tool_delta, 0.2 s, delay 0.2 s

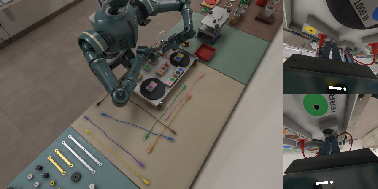R 90 848 810, 41 75 52, -79 1 61, 9. L 151 843 875, -65 75 9, -14 0 -99, 9. Base. Camera 924, 0 86 52, 100 0 0

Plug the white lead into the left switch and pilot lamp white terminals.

R501499500500500500515 L500500500500500500515 B500500500
